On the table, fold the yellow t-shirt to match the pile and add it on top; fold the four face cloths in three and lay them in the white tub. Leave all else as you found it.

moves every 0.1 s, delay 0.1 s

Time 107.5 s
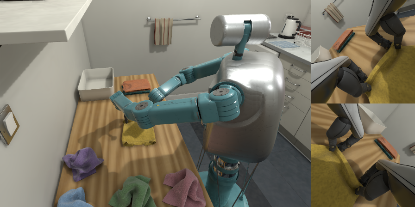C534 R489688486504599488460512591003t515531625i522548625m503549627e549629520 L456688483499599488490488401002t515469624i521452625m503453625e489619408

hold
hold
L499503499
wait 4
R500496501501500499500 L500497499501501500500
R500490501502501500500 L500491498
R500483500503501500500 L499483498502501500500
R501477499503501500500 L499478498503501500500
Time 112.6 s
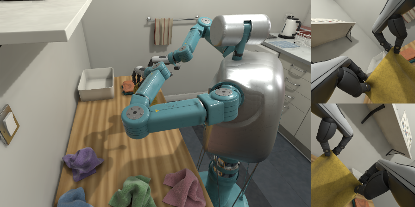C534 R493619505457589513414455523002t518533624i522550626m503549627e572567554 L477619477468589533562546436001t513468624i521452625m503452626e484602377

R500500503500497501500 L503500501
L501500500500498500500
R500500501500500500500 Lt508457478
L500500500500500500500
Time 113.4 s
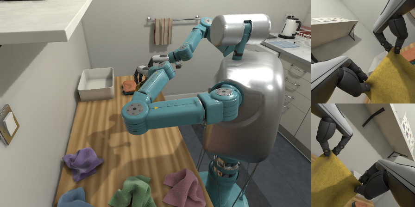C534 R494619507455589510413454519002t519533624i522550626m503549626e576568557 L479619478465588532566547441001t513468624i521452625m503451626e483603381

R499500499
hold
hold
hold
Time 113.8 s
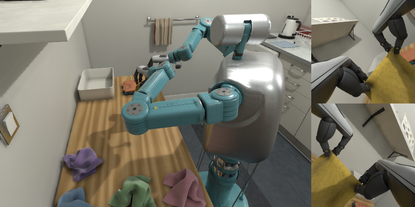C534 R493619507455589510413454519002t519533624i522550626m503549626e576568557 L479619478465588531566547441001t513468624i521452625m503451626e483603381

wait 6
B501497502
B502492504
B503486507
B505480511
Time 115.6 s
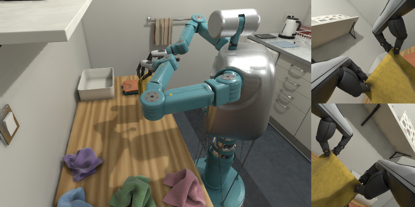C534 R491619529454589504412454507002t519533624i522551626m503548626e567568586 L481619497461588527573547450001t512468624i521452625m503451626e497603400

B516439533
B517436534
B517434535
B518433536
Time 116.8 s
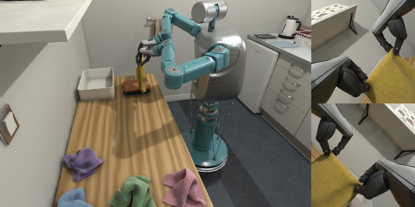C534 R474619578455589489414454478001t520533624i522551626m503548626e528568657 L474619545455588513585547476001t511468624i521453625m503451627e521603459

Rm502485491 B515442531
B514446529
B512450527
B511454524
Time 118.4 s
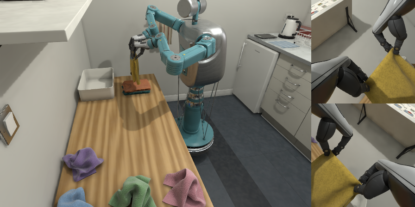C534 R457619604458589481420454462001t521533624i522551626m504547626e492568693 L463619571453588504588547493001t511468624i521453625m503451627e525603497

hold
hold
hold
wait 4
R493500499 L493500499
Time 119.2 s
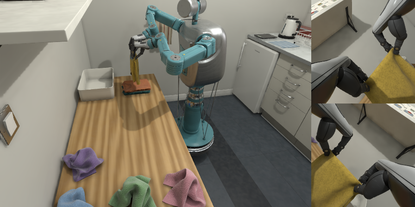C534 R457619604458589481420454462001t521533624i522551626m504547626e492568693 L463619571453588504588547493001t511468624i521453625m503451627e525603497

R484500497 L485500497
R477501495500499500500 L477501495500499500500
R473501495 L473501494
R471501495499498501500e498502496 L473501494500499500500
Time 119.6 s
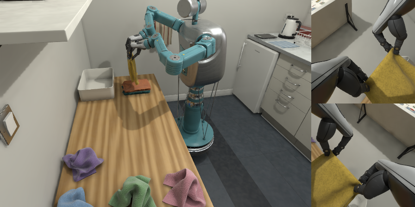C534 R449619602458589481420454461001t521533624i522551626m504547626e491570693 L456619570453588503588547494001t511468624i521453625m503451627e525603498

R472502495e497504495 L474502494
R475502495e496506494 L475502495500499501500
R477503496500499500500e496506494 L477503495
R478504496e497503494 L479503495500499500500
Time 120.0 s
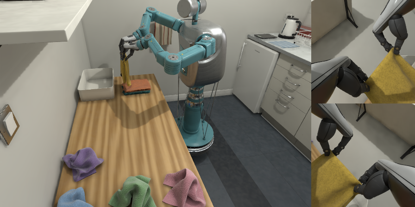C534 R438620600458588479421453460001t521533624i522551626m504547626e490571691 L445620568453588502588547495001t511468624i521453625m503451627e523603500

R479504496499499501500 L480504496
R480506496 L480506495
R480507496 L480507495e497500505
R482509496500500500500 L482509496e497501505
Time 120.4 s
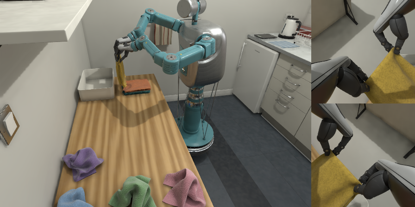C534 R429622598458588478421453460001t521533624i522551626m504547626e488574688 L436622566454589502588546495001t511468624i521453624m503451627e521604503

R485509497 L485510496e498503504
R490511498 L490512498
R494511499 L495511499500500501500
R500512500 L501511500
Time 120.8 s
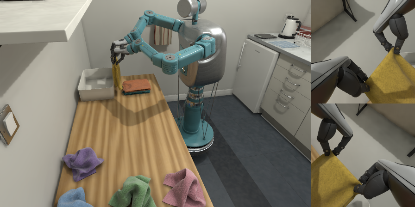C534 R423627597458588479421453460001t521533624i522551626m504547626e486577684 L430627565454589502588547495001t511468624i521453624m503451627e520605505

R505512501499500501500 L505512500501500502500
R508511502499500502500 L508511502
R510509503 L510509503500500501500
R514507503499500501500 L514508503500499501500
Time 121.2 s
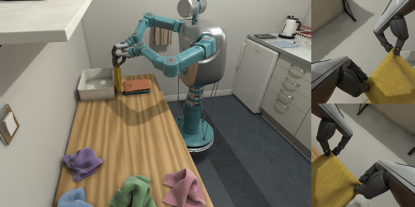C534 R425632597457587478422451460001t521533624i522551626m504547626e486581685 L432632565452587503587549495001t511468624i521453624m503451627e521609504

R517506504499500501500e501504506 L517507503500499501500
R518506504500500502500e502501508 L518506503500500501500
R518507504 L518507504500500502500
R518509504499500501500 L518509504
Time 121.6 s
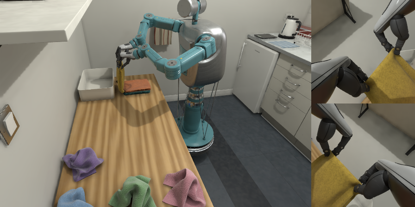C534 R432634599455586477423449461001t521533624i522551626m504547626e486583688 L439634566450586503586550496001t511468624i521453625m503451627e524612502

R518511504 L517511504500500501500
R517511504499500501500 L517511504500500501500e506506495
R517512504 L517511503500500502500
R516512504500500502500 L516512503
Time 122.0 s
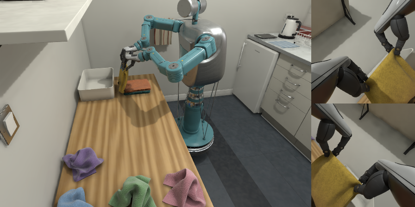C534 R440639600454585476424448461001t521533624i522551626m504547626e487587691 L447639568448585503585552496001t511468624i521453625m503451627e526616501

R516513504e500508503 L516513503500500501500
R515513503499500501500e500508502 L515513503
R514514503e500510502 L515514503500500501500
R514514503499500501500e500512502 L514515504
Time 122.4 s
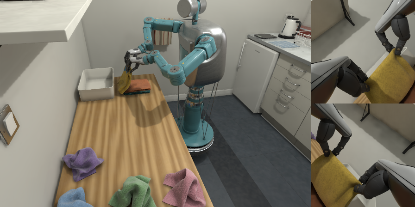C534 R447644602452584475425446462001t521533624i522551626m504547626e487591692 L454644569446584503584554496001t511468624i521453625m503451627e529620499

R514515503e500512501 L514515503500500501500
R513516504500500501500e501513501 L514515503500500501500
R514516504500500501500e501513501 L514515503500500501500
R514515503499500501500e501513500 L514515503500500501500
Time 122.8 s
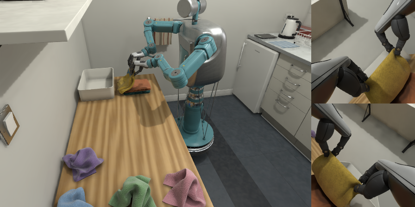C534 R453651603451583475426445462001t521533624i522551626m504547626e487596693 L460651571445583503583555496001t511468624i521453625m503450627e532625499

R514515503e501514499 L514516503500500501500
R513515503500500501500e501513499 L513515503
R513515503e501513499 L514515503500500501500
R514515503499499501500e502514499 L514515503
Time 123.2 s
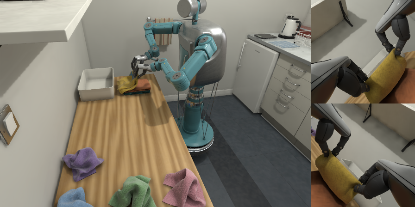C534 R458657605450583474426444463001t521533624i522551626m504547626e487602693 L465657572444582503582557496001t511468624i521453625m503450627e535629499

R514516503499500501500e501514499 L514515503500500501500
R514515503500500501500e501512498 L514515503500500501500
R514515503500500501500 L514515503500500501500
R514514503 L514514503500500501500
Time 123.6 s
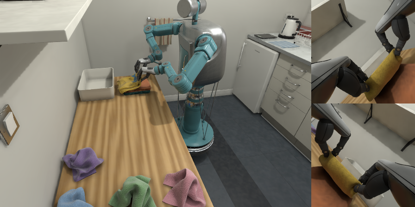C534 R464664606449582474427442463001t521533624i522551626m504547626e488608692 L471664573442582503582558496001t511468624i521453625m503450627e538634500

R514514503499500501500 L514514503501500501500
R514513504 L514513503501500501500
R514512504500500501500 L514512503500500501500
R514511503500500502500 L514511503500500502500e505507502
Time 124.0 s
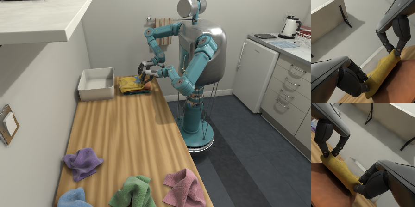C534 R470669607448581473428441463001t521533624i522551626m504547626e489614692 L477670575441581503581559496001t511468624i521453625m503450627e542638500

R514511503499500502500 L515511503e505506502
R515511503e509519504 L515510503500500501500
R514509503499500501500 L514509503500500501500
R511507503 L511508503500500501500
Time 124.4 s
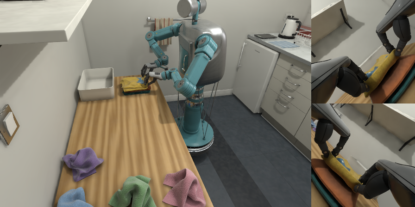C534 R477674608446579472429439464001t521533624i522551626m504547626e492621692 L484674576439579503579561496001t511468624i521453625m503450627e545641501

R508505502 L508506502
R504503501
hold
L501501500
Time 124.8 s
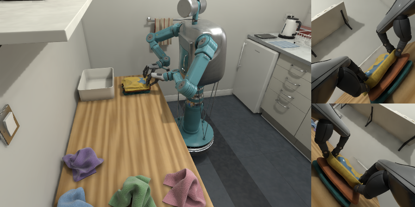C534 R479676609445579472430439464001t521533624i522551626m504547626e493624692 L486675577438579503579562496001t511468624i521453625m503450627e547643502

hold
Rt500541480i495470484m501486491 L501501500500500500500t509458480i496525485
Rt498530488i497481491m501495495 Lt508469487i498514492m502507494
Rt495505498i499504499m500512499 Lt505493497i500490501m501487500
Rt494488500i499520501m499523500 Lt504511500i500477501m501480499
R501499501t494484500i499522499m499519500 Lt504516501i499478501m500483499
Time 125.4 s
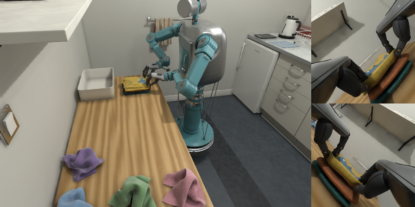C534 R479676609446579472430439464003t520534624i522553626m505552626e493624692 L487676577438579503579562496003t511466624i521449625m504446626e547643502

R501499501500500501500t496482500i499520498m500517500 Lt502518501i499479498m500485498
Rt499492500i500508499m500508500 L500499500t501509500i500492499m500493499
Rt499495500i500501500m500503500 Lt500507500m500497500
R500499500t500501500 Lt500506501i500502501
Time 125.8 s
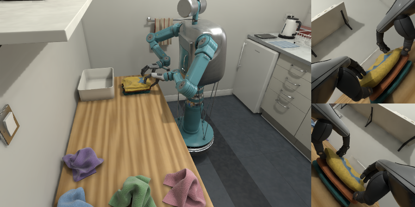C534 R480675609445579472430438464042t514518624i521576625m504574626e494624692 L487675577438579503579562496038t515478624i521424625m504426625e547643502

Lt500501501
Rt501502500 L500499500i500501500
Lt500497500
hold
L500500500
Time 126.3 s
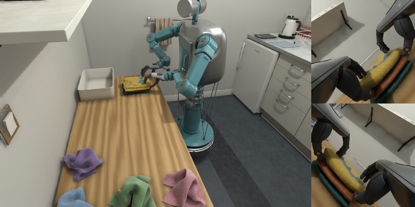C534 R480675609445579472430438464040t515519624i521574625m504574626e494624692 L487675577439579503579562496040t515482624i521426625m504426625e547643502

hold
R500499500 L501500500t500498500
R503498501501499499500 L504499500
R507497503e503503506 L507497500500500499500t500499500
R510496504501500498500e506505508 L510495500500500498500
R510494505501500497500e505503508 L510493500499500497500
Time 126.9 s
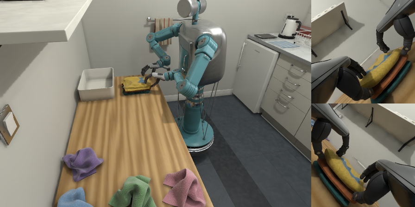C534 R481674610446579472430439463040t515519624i521574625m504574626e494624694 L488675577439579503579561496039t515480624i521426625m504426625e548644502

R506491504502500495500e501496506 L507492500499500495500t500501500
R500490502504501493500 L502490499500499492500
R496487500505502490500 L497487498500498488500
R494485500506502487500 L495485498500498486500
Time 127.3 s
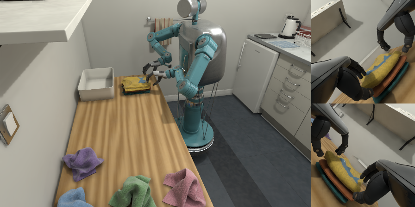C534 R484671612451584475425445462040t515519624i521574625m504574626e494623696 L492671576445584502584555497039t515480624i521426625m504426625e547643501

R493484500507502486500 L493484497499498485500e481485502
R492484500507502487500 L492483496499498486500e480483501
R490483501505502491500 L491482494500498489500
R486483502503502494500 L489483491500498493500
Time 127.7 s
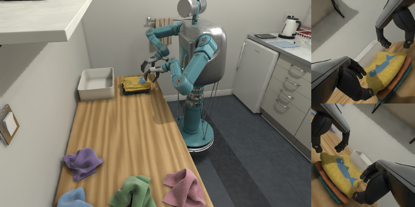C534 R481665612468593485416464460040t515519624i521574625m504574626e491614696 L489665575464593500593536499040t515481624i521426625m504426625e540637502

R481483503502502495500 L486483486500498495500
R477483505502503495500e499477508 L482483482500497495500
R473482506502503495500e500476509 L478482478501497495500
R468481507502503496500e501477510 L476482475501497495500
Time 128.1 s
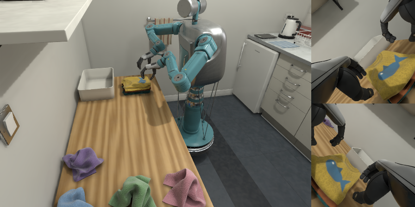C534 R474658614476596490412473462040t515519624i521574625m504574626e490605699 L484658569473596499596527502040t515481624i521426625m504426625e536630499

R464481508502502496500 L473482471500497495500
R463482508502502496500 L472482470500498495500
R469485507501502496500 L476484475500499496500
R478489505 L483489481500499498500
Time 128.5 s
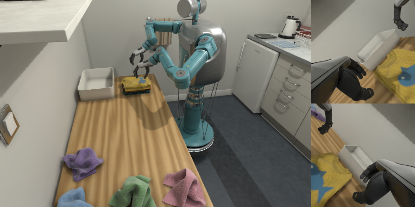C534 R460650617482598493409481464040t515519624i521574625m504574626e491597702 L473650558481598499598519506040t515481624i521426625m504426625e537622494

R489494503500501499500 L491494490
L497498497500499500500
hold
hold
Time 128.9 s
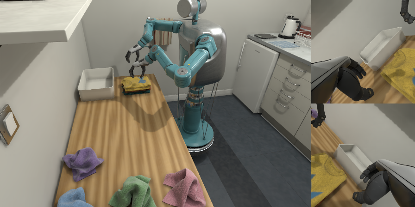C534 R454647618484599494408483465040t515519624i521574625m504574626e491594703 L468647553483598499598517507040t515481624i521426625m504426625e537619492

B500501500
B500505500
B500511501
B500517501
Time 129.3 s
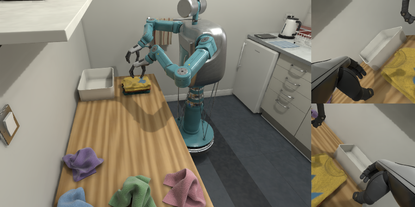C534 R454647617484599494408483466040t515519624i521574625m504574626e492595702 L468647552483598499598517507040t515481624i521426625m504426625e537619492

B500523500
B500529500
B500534501
B501538501
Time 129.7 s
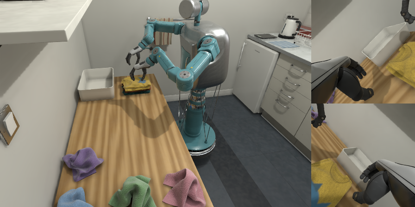C534 R456647606484599494408483465040t515519624i521574625m504574626e493595692 L471647541483598499598517507040t515481624i521426625m504426625e539619482

B501543501
B500548501
R500500499 B500552501
B500556501
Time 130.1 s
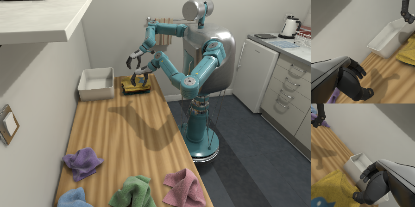C534 R460647586484599494408483465040t515519624i521574625m504574626e496595673 L474647520483598499598517508040t515481624i521426625m504426625e542619463

B500560501
B500563501
B500565502
B500567502
